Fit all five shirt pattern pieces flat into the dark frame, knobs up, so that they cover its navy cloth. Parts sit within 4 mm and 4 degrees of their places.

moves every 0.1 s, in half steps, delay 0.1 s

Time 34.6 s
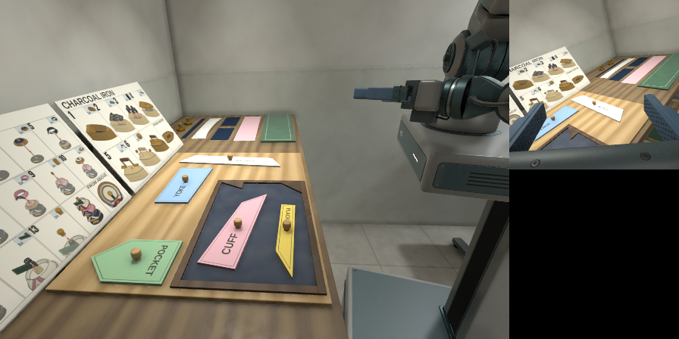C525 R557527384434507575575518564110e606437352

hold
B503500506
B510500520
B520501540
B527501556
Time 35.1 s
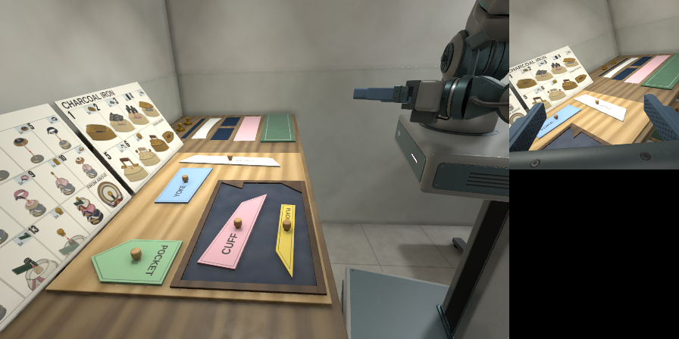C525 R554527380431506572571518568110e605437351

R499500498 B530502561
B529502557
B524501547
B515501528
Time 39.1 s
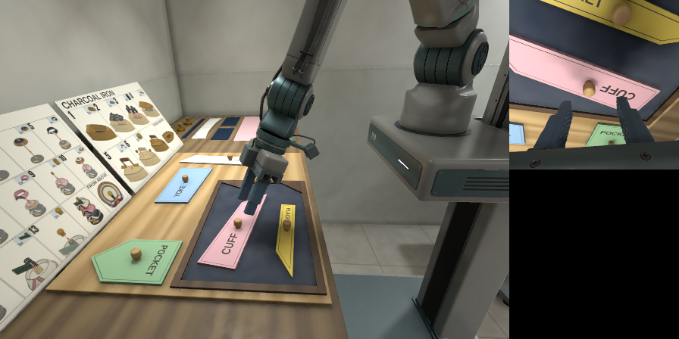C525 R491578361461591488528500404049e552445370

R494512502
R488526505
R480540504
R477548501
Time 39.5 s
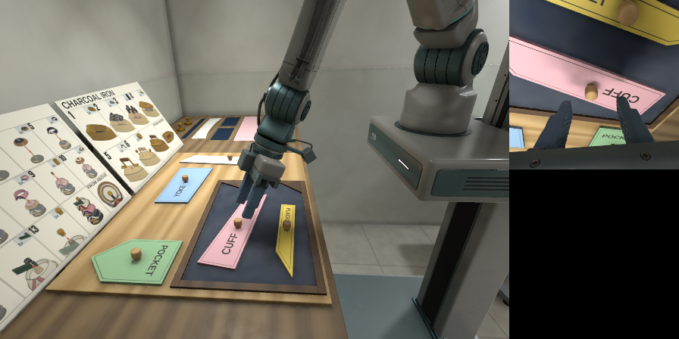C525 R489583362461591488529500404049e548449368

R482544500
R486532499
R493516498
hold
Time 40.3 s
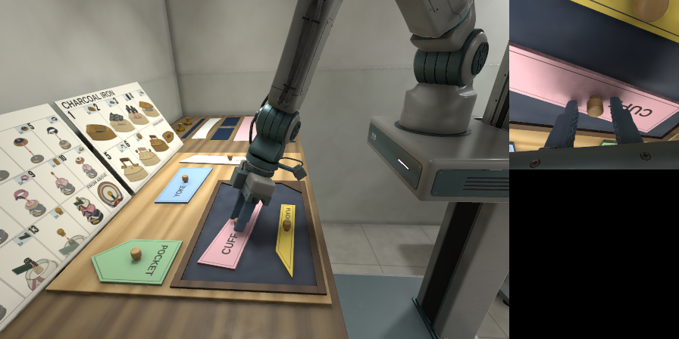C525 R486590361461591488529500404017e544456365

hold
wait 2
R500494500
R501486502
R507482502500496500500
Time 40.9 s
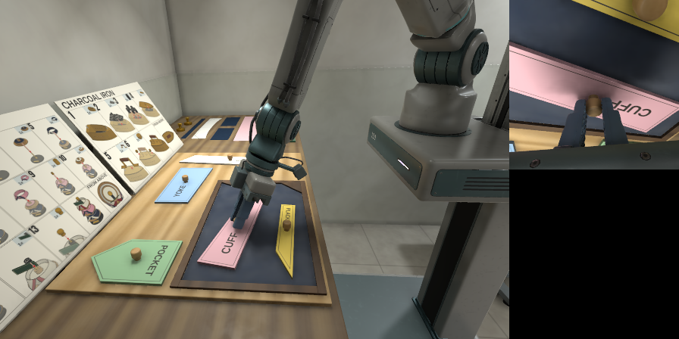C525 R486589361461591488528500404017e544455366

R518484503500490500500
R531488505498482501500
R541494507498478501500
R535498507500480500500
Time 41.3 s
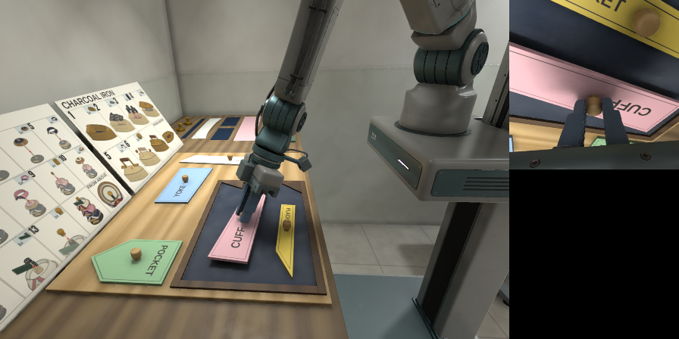C525 R493586363462591483541500409018e546451367

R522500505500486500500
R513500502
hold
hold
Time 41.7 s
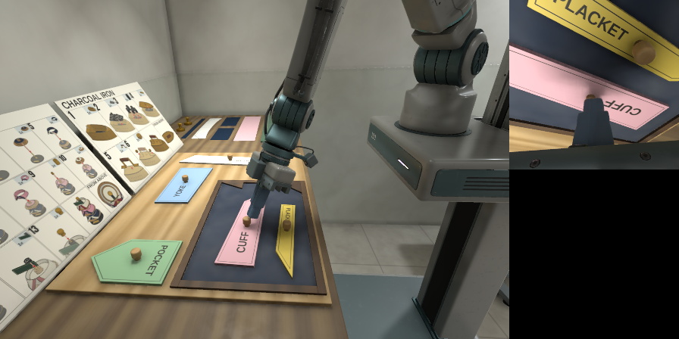C525 R495586363463591481545499411000e547451367

hold
R500500500500500500540
R500500500500500500540
R500500500500500500535
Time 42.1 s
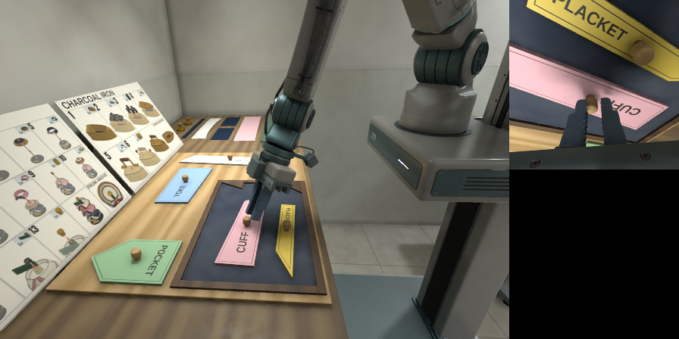C525 R495586363463591481545499411040e547451367

hold
hold
R500492500
R500480500
R501474502500502500500
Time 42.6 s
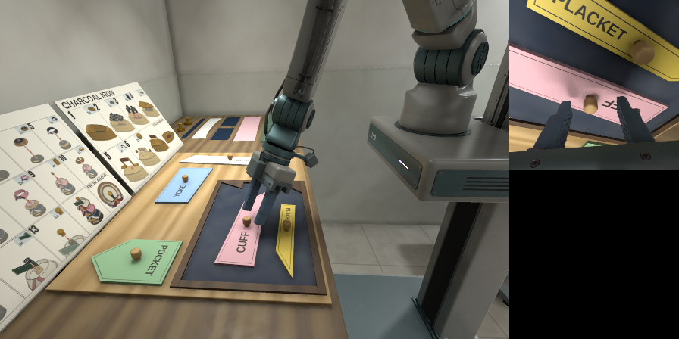C525 R495585363463591481545500411050e548449369

R501476504500504500500
R501484504502508499500
R498488504502514499500
R498492504500514500500
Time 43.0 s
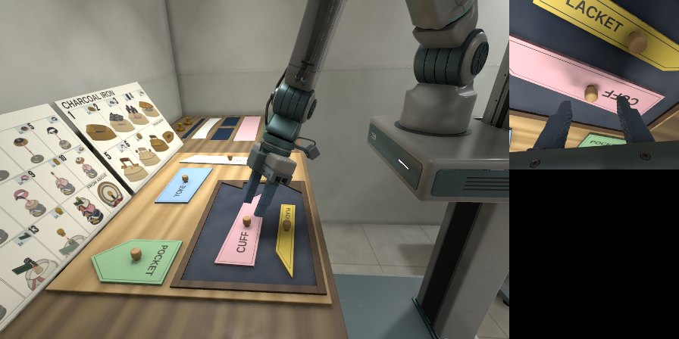C525 R495581364462591484539500408050e550446371

R498496504500510500500
R500498503502506499500
hold
hold
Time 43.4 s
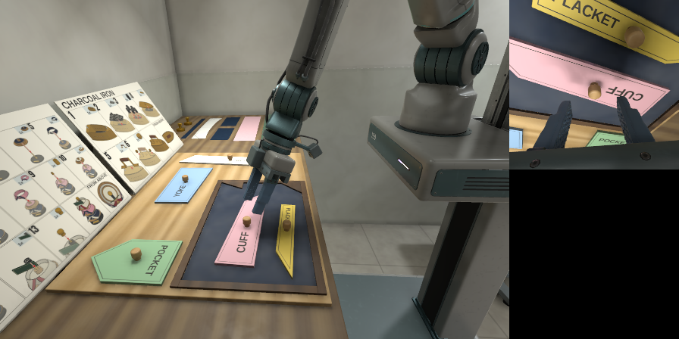C525 R495580364462591486534500406050e551445370

R500502500
R496510498
R492520497
R488534495
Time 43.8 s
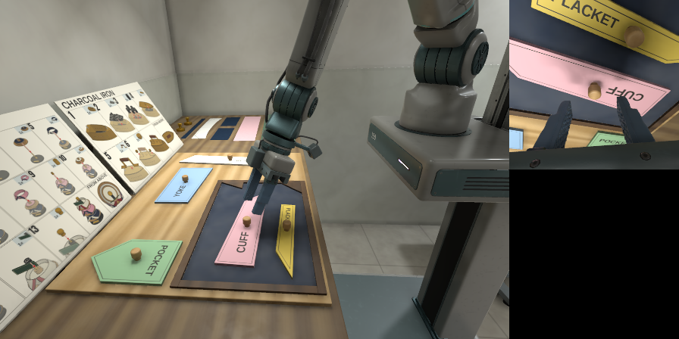C525 R494582364462591486535500406050e550447369

R484540493
R485536495
R489528496
R495514497
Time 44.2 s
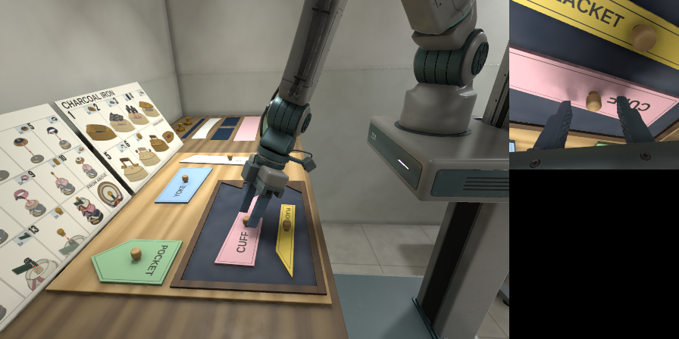C525 R491589362462592486535500406050e545454365

R499504498
hold
R500500503498500501460
R498500501500500500460
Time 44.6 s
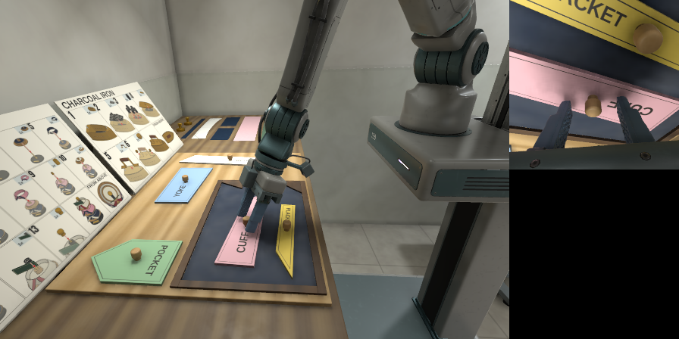C525 R491590362462591486535500406049e545455365

R500500500500500500464
hold
hold
hold
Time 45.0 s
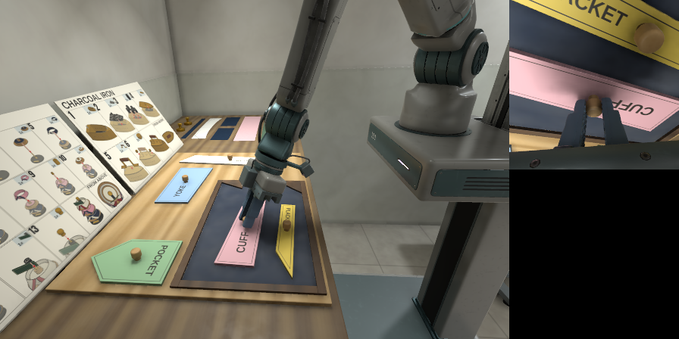C525 R491590362462591486535500406017e545455365

R501494502
R501486502
R504482502
R508482501500498500500
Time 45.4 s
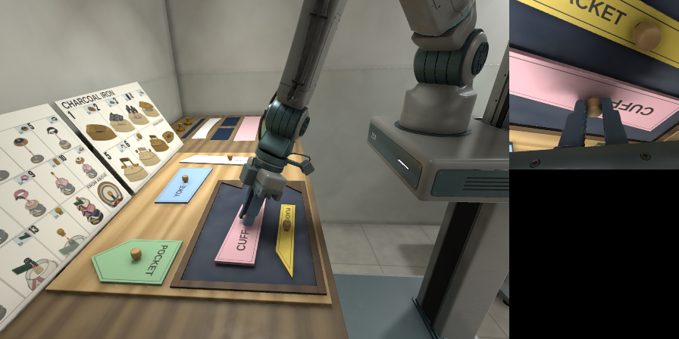C525 R491587362462591486535500406017e546453366

R514490501500494500500
R517494501498492501500
R515498503498494501500
R513500502500496500500
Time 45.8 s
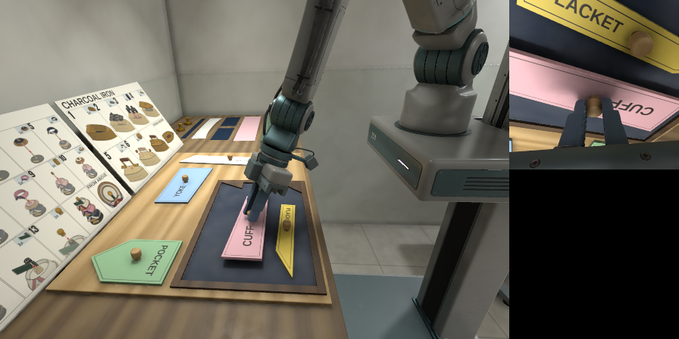C525 R494586363462591484539500408017e547451366

R506500500
hold
hold
R500506500
R500512500
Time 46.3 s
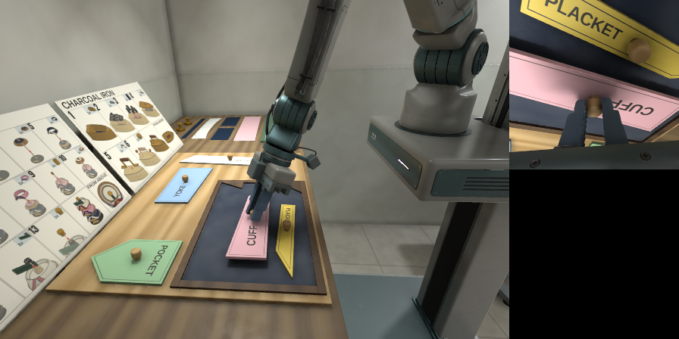C525 R495586363462591484539500408017e547451366

R500516500e495514485
R500514500e495514485
R500510500e497510490
R500506500e499506496
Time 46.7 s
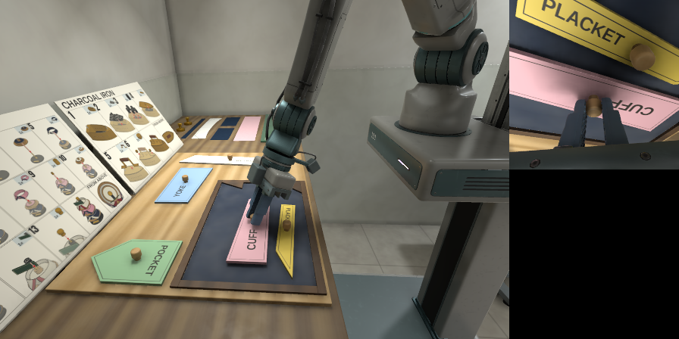C525 R495590363462591484539500408017e546454363

Re500502497
hold
hold
hold
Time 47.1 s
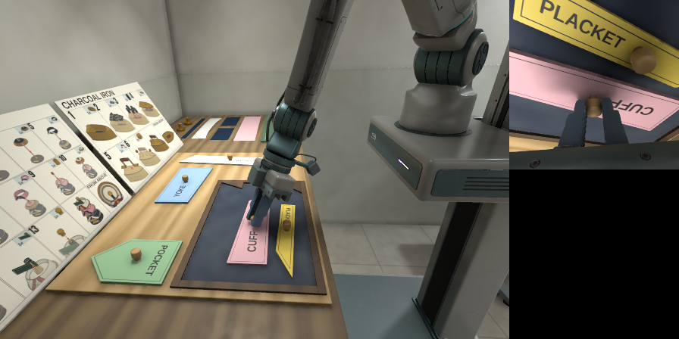C525 R495590363462591484539500408017e546454363

R500500500500500500516
hold
hold
hold
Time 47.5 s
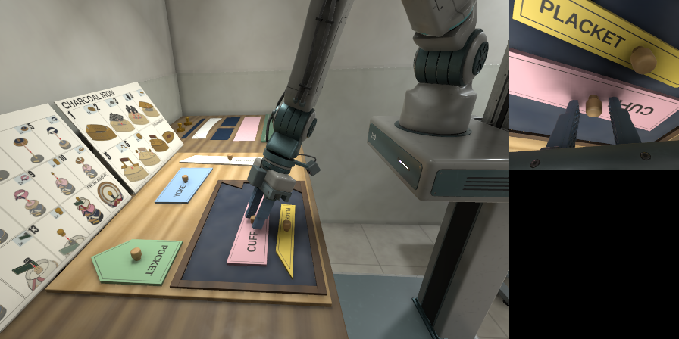C525 R495590363462591484539500408033e546454363

R500488500500500500517
R500466500
R501452502500496500500
R507454502500490500500
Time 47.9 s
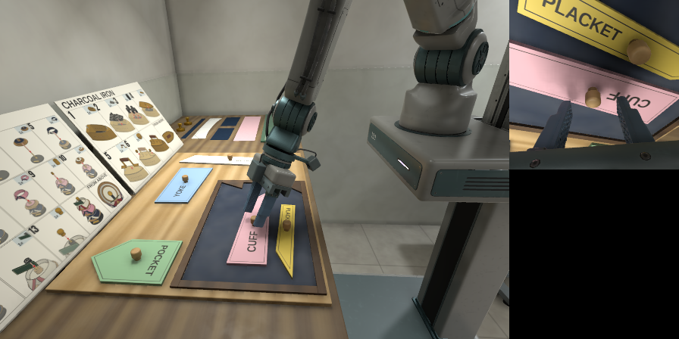C525 R495584363462591483540500408050e549449367

R514464498502482499500
R521474497502470499500
R531484497499456498500e499480543
R541494499499442498500
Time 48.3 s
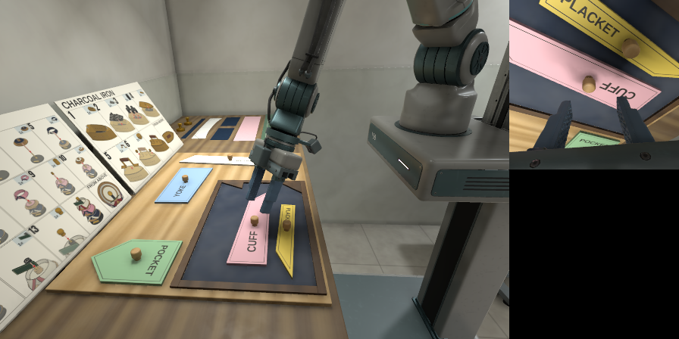C525 R500578362468591474563500422050e550443376

R548500498500436500500
R550504497500434500500
R546506498500440500500
R538508499500448500500
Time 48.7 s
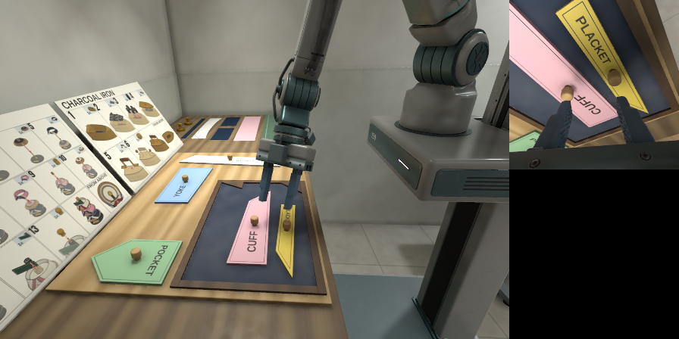C525 R509579362481591464588500453050e548442382

R530508501499462498500
R520506502499474498500
R510502499500486500500
R504500499
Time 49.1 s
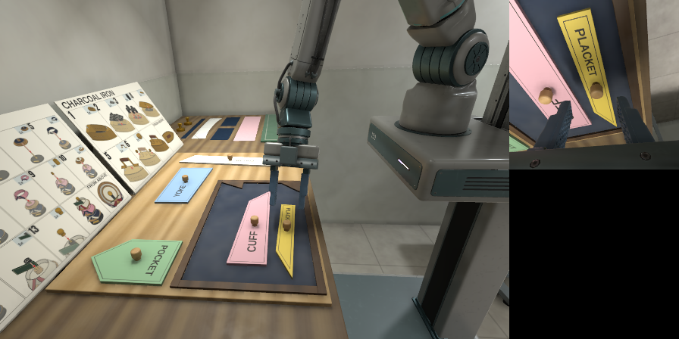C525 R513580362489591461596500473050e547443384

hold
hold
hold
R499510496
R498522491
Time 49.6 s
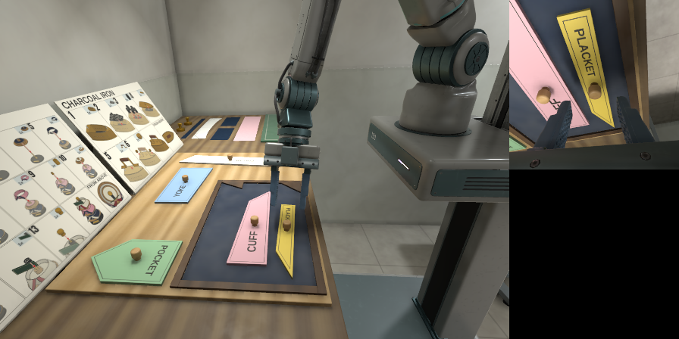C525 R514580362489591461596500473050e546443383

R497534484
R496540483
R497536484e479532473
R498528488
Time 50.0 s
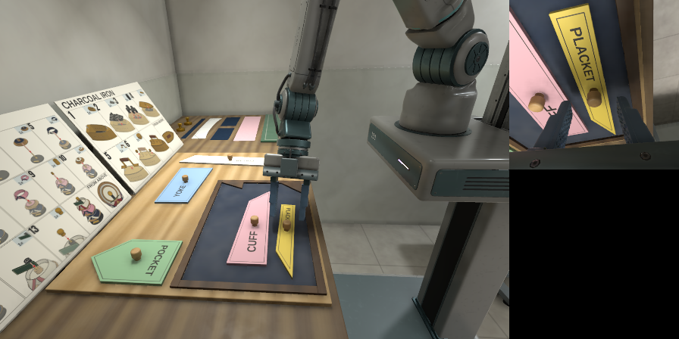C525 R513587359489591461596500473050e542450379

R498514494
hold
hold
R500500500500500500460
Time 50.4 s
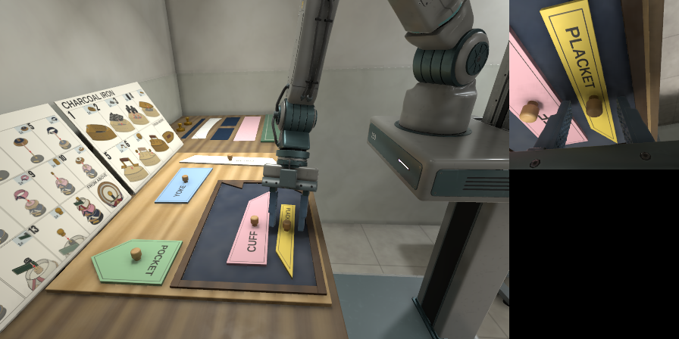C525 R513590357489591461596500473050e541451378

R500500500500500500460
R500500500500500500460
R501500502500500500483
hold
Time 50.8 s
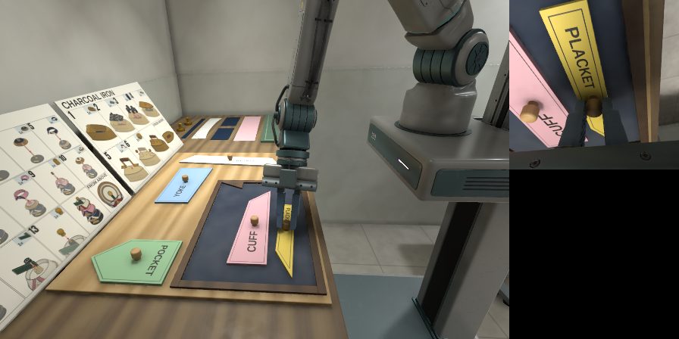C525 R513590358489591461596500473017e541451378

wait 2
R500488500
R499476498
R498464494500506500500
R497458490499514498500
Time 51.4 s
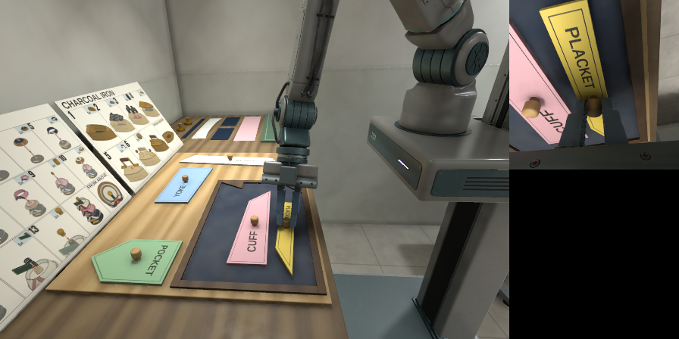C525 R512587357489591461596500473017e543448379

R490460482499526498500
R485470473500538500500
R478484461500554500500
R474494454500566500500
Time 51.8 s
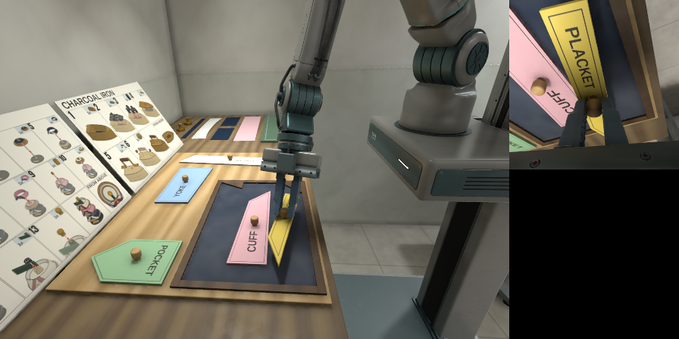C525 R510580353481591464588500452017e550443377

R471500451500572500500
R471500451500572500500
R470504449500574503500
R470508449500574503500
